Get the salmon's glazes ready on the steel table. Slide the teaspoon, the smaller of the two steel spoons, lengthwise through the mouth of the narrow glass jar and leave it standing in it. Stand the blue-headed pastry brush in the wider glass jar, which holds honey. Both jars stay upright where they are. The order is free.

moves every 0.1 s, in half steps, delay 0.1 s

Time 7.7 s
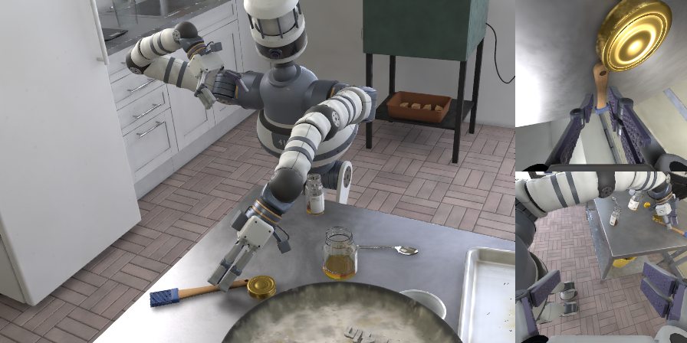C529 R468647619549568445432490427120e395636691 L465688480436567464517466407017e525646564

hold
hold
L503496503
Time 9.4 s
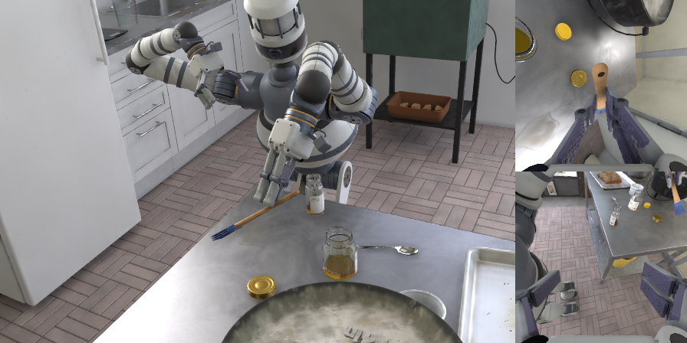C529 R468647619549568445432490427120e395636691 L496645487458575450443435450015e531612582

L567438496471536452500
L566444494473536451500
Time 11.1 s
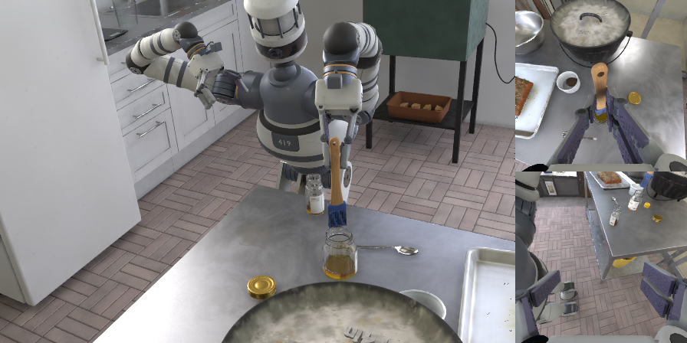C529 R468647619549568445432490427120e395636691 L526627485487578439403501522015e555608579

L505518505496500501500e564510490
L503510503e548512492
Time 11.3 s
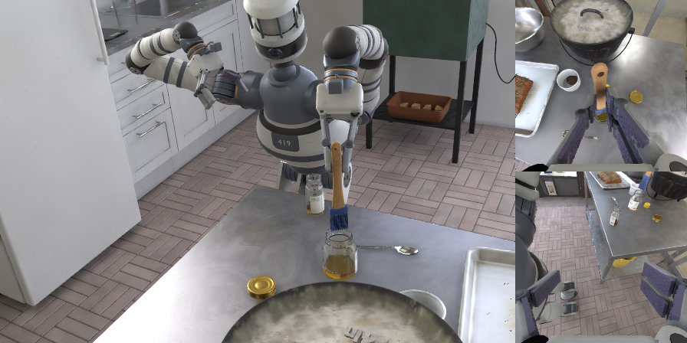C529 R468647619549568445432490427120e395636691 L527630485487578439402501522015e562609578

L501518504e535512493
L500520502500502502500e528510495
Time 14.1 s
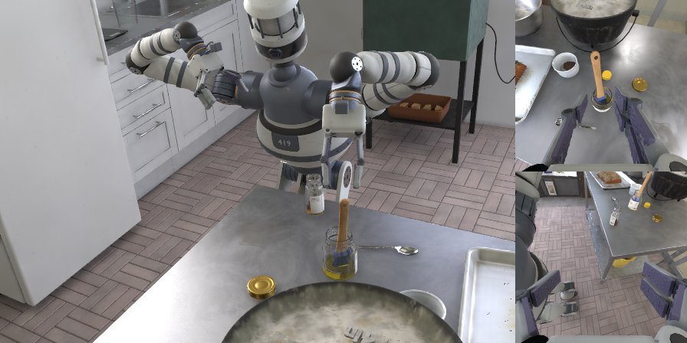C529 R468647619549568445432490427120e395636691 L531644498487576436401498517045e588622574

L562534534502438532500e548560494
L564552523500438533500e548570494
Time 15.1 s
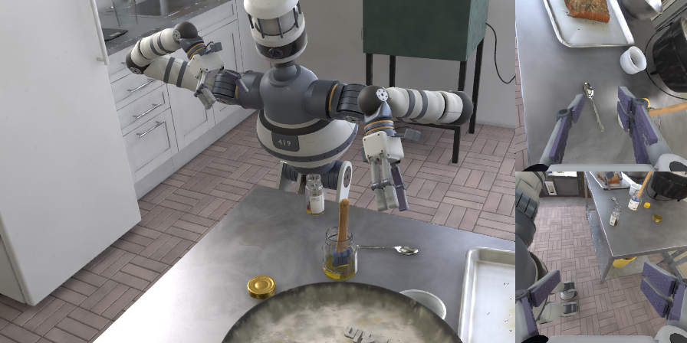C529 R468647619549568445432490427120e395636691 L559669506509572431440448439055e609650577

L512528491499490504500
L505514495
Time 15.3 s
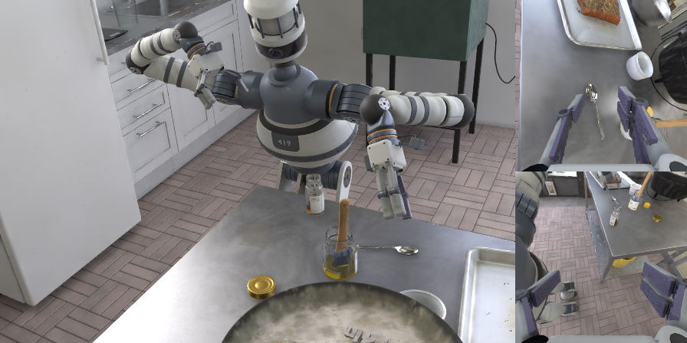C529 R468647619549568445432490427120e395636691 L561673505511572431447445435055e610651578

L501506498
hold
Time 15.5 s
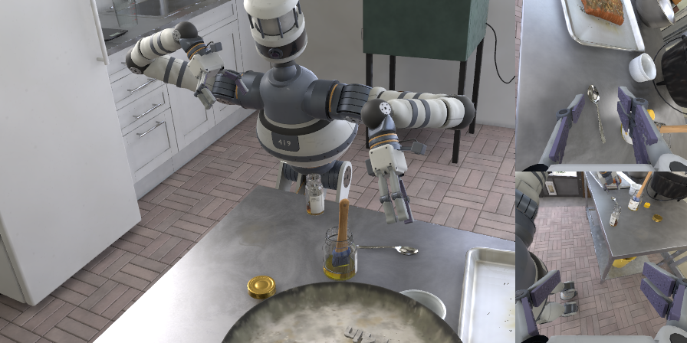C529 R468647619549568445432490427120e395636691 L562675504512572431449445434055e610652578

hold
L501504496507496496500
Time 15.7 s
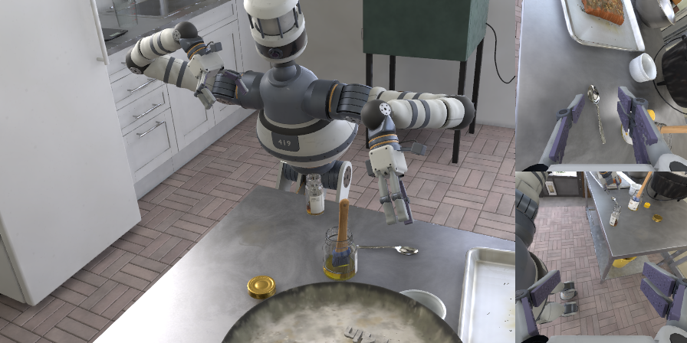C529 R468647619549568445432490427120e395636691 L562675504512572431449445434055e610652578

L503510489517490494500
L504516484526484489500
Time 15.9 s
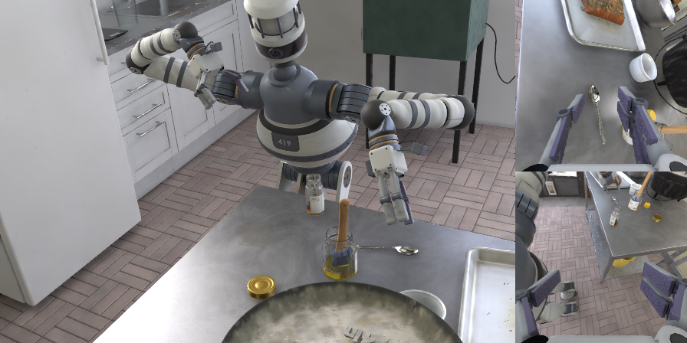C529 R468647619549568445432490427120e395636691 L562675504513572432449446433055e610651577

L504522483530482486500
L504524483532482486500
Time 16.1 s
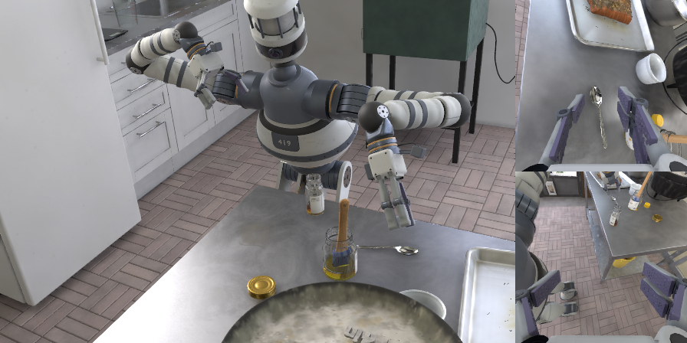C529 R468647619549568445432490427120e395636691 L562677502518577439451454426055e606648574

L504528483533480485500
L504530483532480486500e430482460
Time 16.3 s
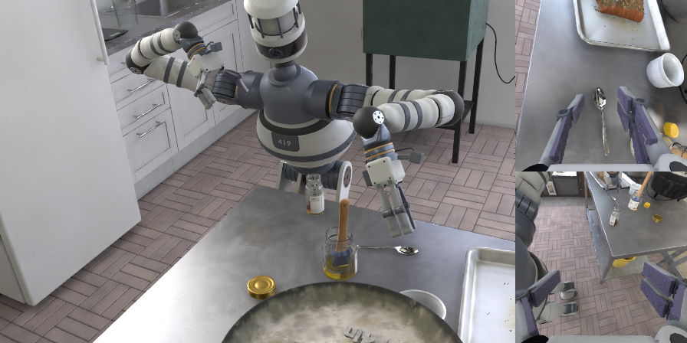C529 R468647619548568445432490427120e395636691 L563679500526582450454465419055e600645571

L504530483528482487488e430496460
L503528487522486490500e443502469
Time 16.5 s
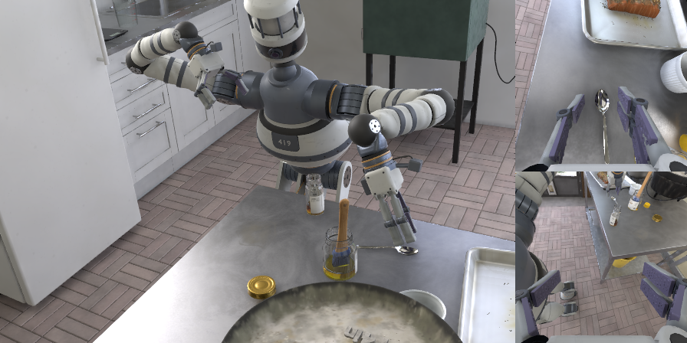C529 R468647619548568445432490428120e395636691 L563682499533586462458477412055e593642567

L502524491516490492500e456498480
L501518496e479502489
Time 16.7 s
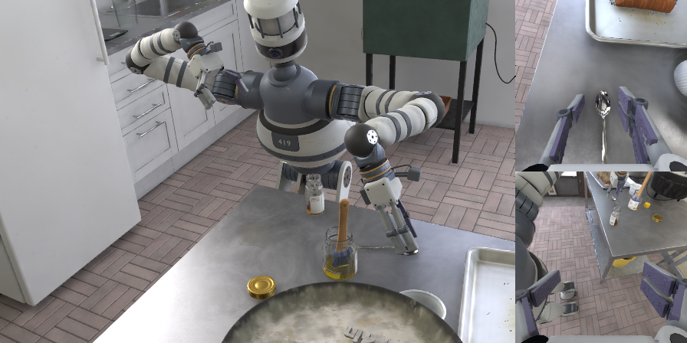C529 R468647619548568445432490427120e395636691 L564686497539588473463488408055e584643563

L500514498
L500510500500500500481
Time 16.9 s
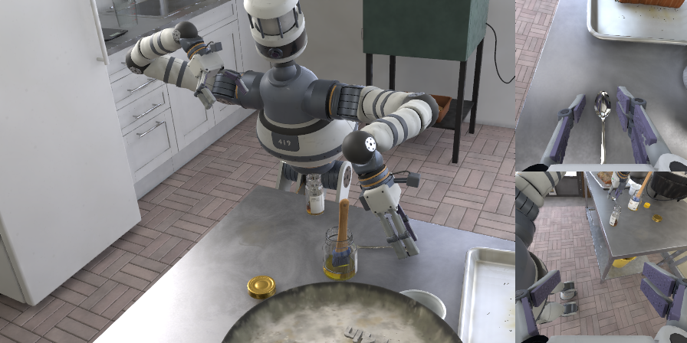C529 R468647619548568445432490427120e395636691 L564687496541588475464491407044e583642562

hold
hold
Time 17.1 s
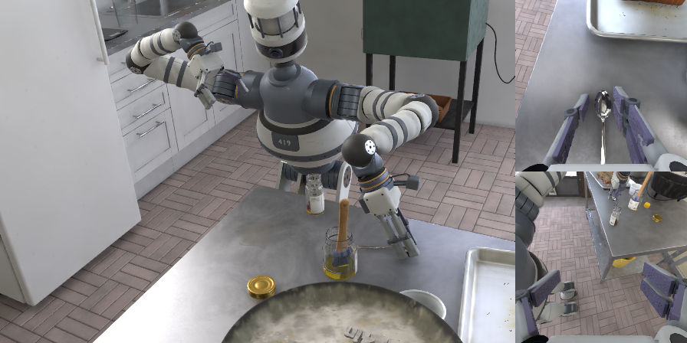C529 R468647619549568445432490427120e395636691 L563688496541588475464490407028e583643562

hold
hold
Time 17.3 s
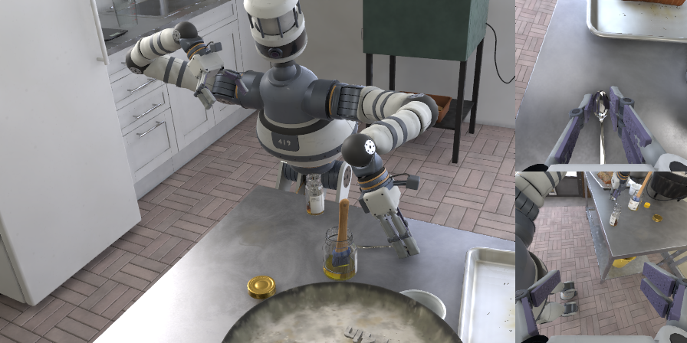C529 R468647619549568445432490427120e395636691 L563688496541588475464490407028e583643562

L500490502
L500480502
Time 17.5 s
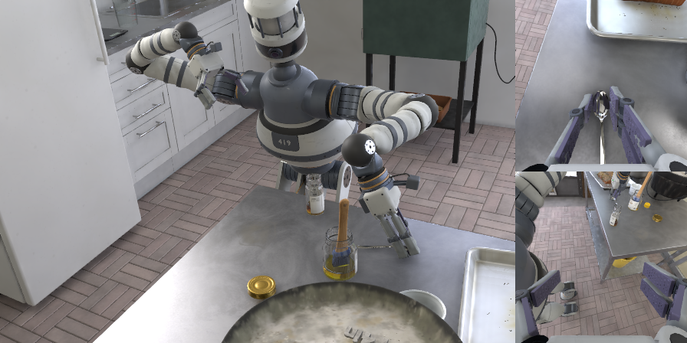C529 R468647619549568445432490427120e395636691 L564688496541588475464490407028e584643562

L495466503496492507500
L491460506490484517500
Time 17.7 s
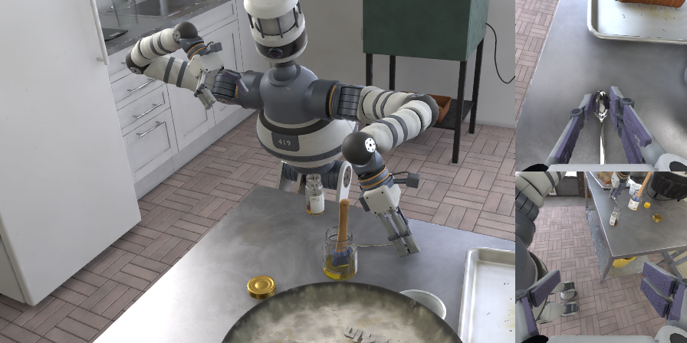C529 R468647619549568445432490427120e395636691 L564686497541588475465491407028e583642562

L486454512485474531500
L483452515483464539500
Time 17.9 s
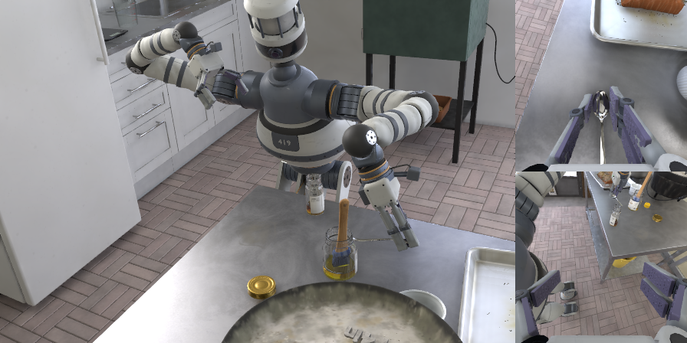C529 R468647619549568445432490427120e395636691 L562681497536590474472484405028e586640564

L480452517483458546500
L476454520485456547500
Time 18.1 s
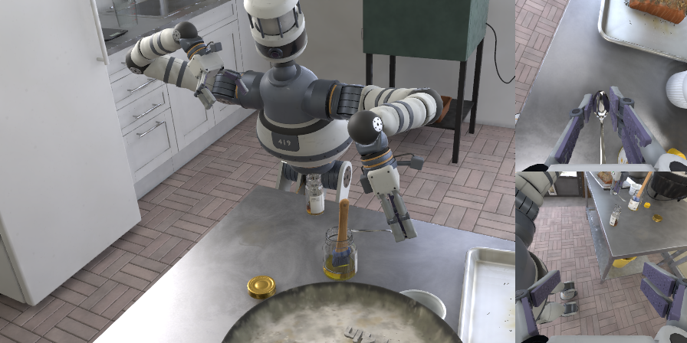C529 R468647619549568445432490427120e395636691 L561677499528592473483477404028e587640565

L475456523487454549500
L475456523490452550500
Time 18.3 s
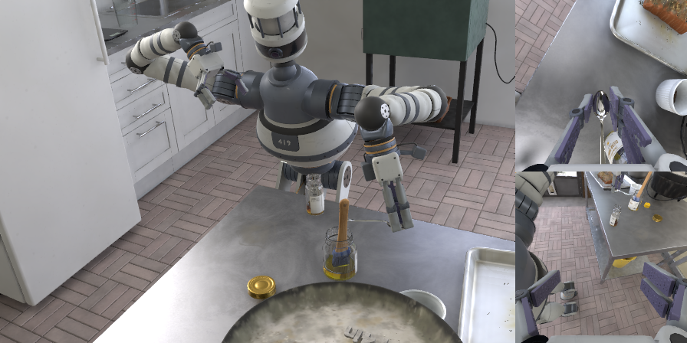C529 R468647619549568445432490427120e395636691 L558672501515594471507469405028e592639567

L472458521494452551500
L473460523499452552500
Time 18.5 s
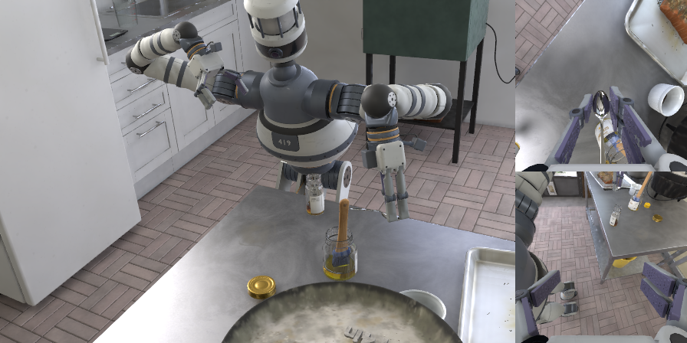C529 R468647619549568445432490427120e395636691 L556668503507595469522469408028e593639568

L473462523503452553500e523514511
L473464523505454552500e523514511
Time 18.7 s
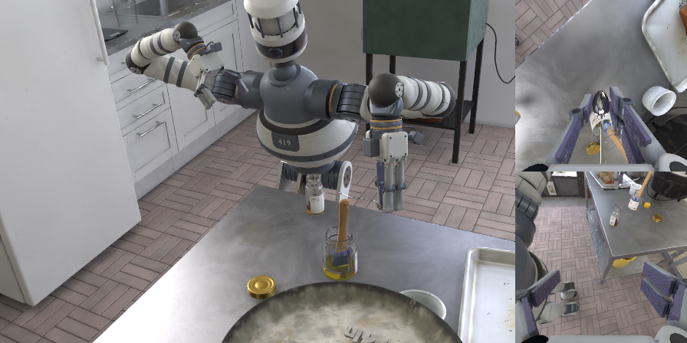C529 R468647619549568445432490427120e395636691 L554664505495595469543474413028e596639570

L471468524509456551500
L471466526511454553500
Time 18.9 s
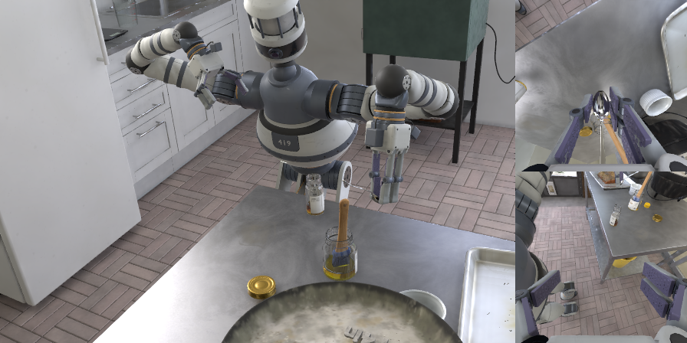C529 R468647619549568445432490427120e395636691 L551661508483593468560484421028e598641571

L471466526516456554500
L471466526519458553500
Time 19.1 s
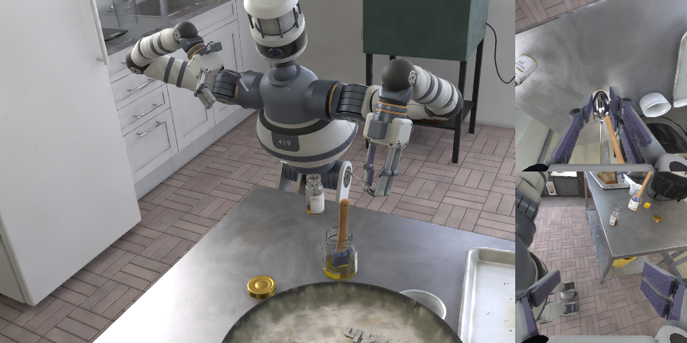C529 R468647619549568445432490427120e395636691 L548658510472590468573498432028e601642572

L471470526523460552500
L471470526526460553500
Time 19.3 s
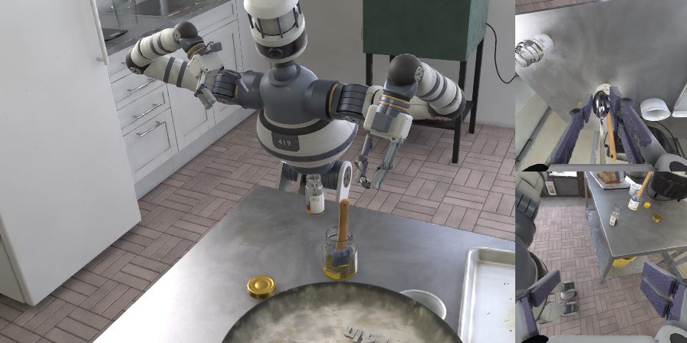C529 R468647619549568445432490427120e395636691 L545654513461586468581516444028e603643574

L471470526528462553500
L471470526532464552500
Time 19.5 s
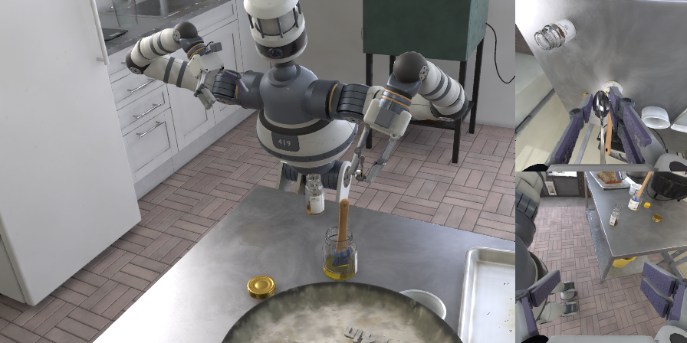C529 R468647619549568445432490427120e395636691 L542651516450581469584535457028e605644575

L471472526535468551500
L471472526537470550500
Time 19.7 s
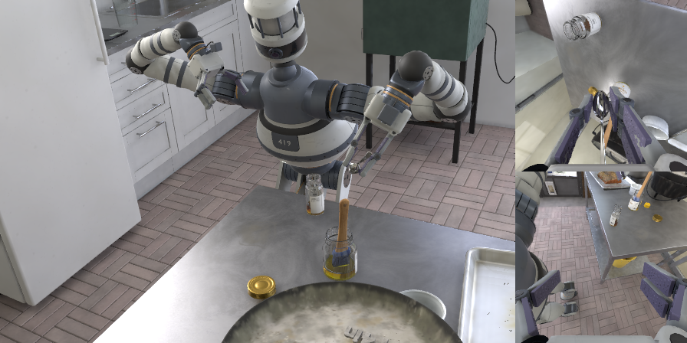C529 R468647619549568445432490427120e395636691 L539647519438573471579557477028e609647577

L471474526540472552500
L471474526542474551500
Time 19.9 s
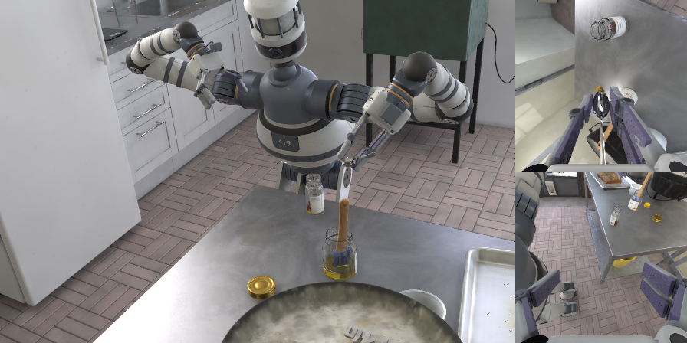C529 R468647619549568445432490427120e395636691 L537645521432568473572568489028e609648578

L473476525543476549500
L473476525545478548500
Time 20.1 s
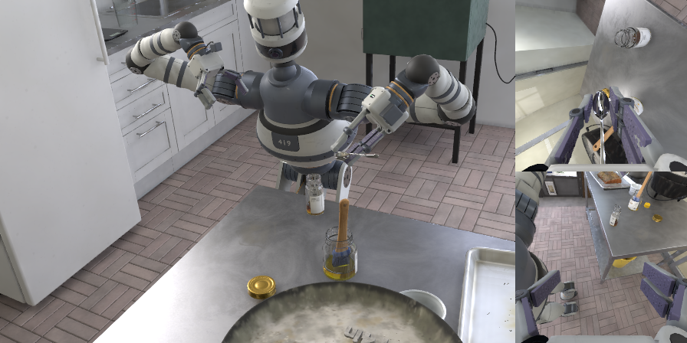C529 R468647619549568445432490427120e395636691 L534643523423559475560580506028e611650580

L473478525547482548500
L471478526551486547500
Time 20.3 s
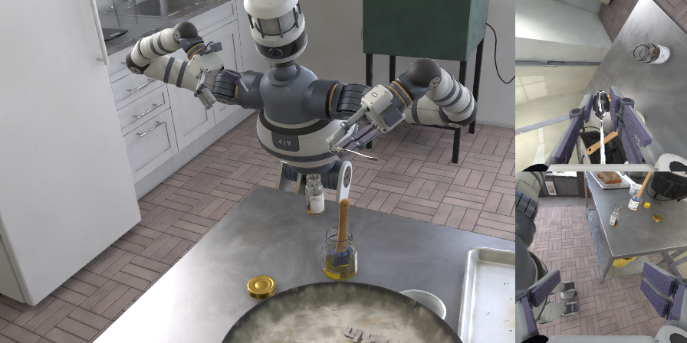C529 R468647619549568445432490427120e395636691 L531640526416550476545586523028e613652581

L473480525553488547500
L473480525553492547500
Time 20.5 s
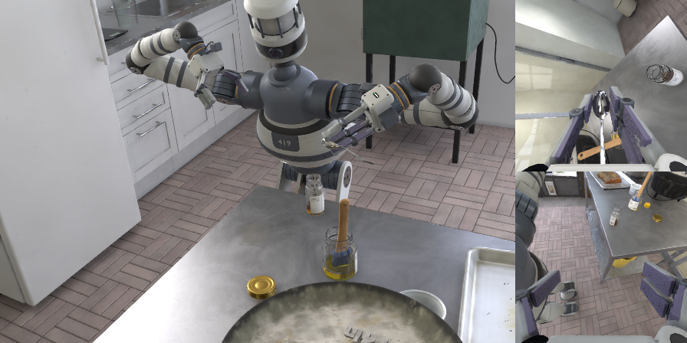C529 R468647619549568445432490427120e395636691 L529638529411540479529587540028e615655583

L474482527554494544500
L475484525556498544500
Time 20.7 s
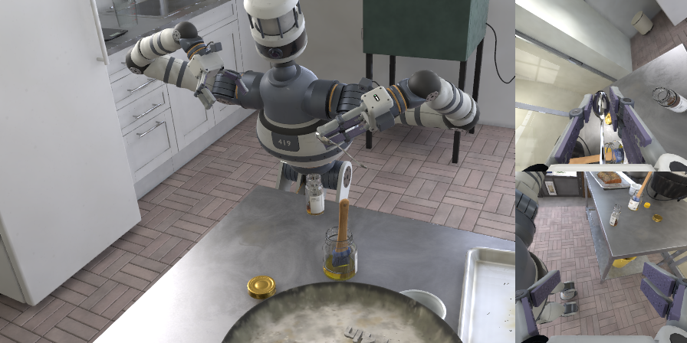C529 R468647619549568445432490427120e395636691 L526636531406529482515581557028e616657584

L475486525556502542500
L477488522556504542500
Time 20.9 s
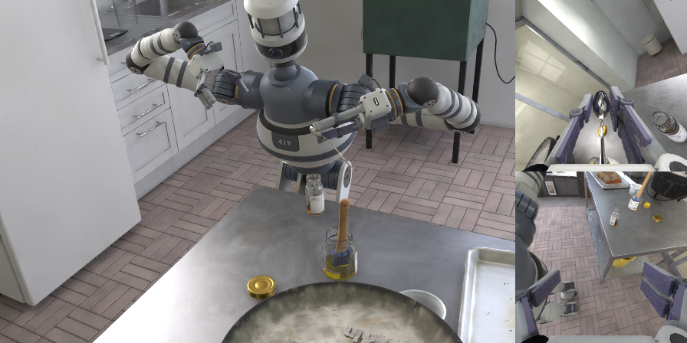C529 R468647619549568445432490427120e395636691 L523634534403518486503570572028e617659586

L477492522557508539500
L479494522557510539500
